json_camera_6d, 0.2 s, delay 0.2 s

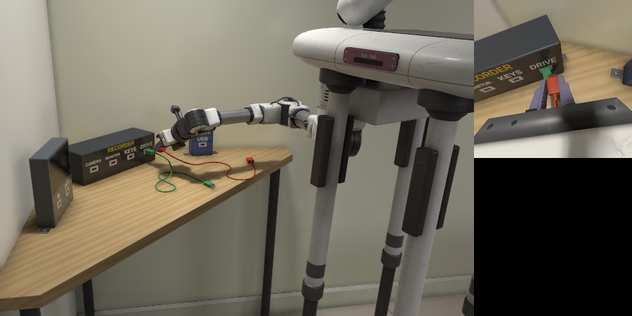R -271 -38 1545, -64 35 68, 65 -22 72, 22. Base. Camera 559, 4 -94 -33
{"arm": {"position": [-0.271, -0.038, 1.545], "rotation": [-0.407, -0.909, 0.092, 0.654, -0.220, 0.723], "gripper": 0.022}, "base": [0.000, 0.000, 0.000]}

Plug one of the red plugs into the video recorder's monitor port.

{"arm": {"position": [-0.319, -0.013, 1.455], "rotation": [-0.440, -0.896, 0.066, 0.590, -0.233, 0.773], "gripper": 0.000}, "base": [0.000, 0.000, 0.000]}
